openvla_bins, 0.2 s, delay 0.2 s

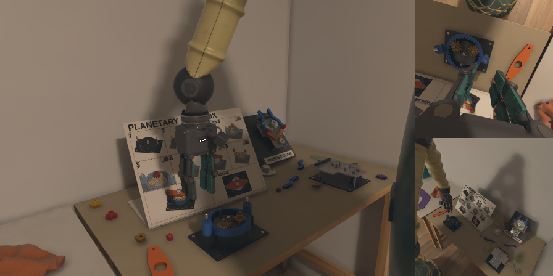R -21 112 680, 3 96 27, -83 17 -53, 38. Base. Camera 431, -3 -97 -26

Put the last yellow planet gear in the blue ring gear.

92 135 127 129 130 129 86 128 128 128
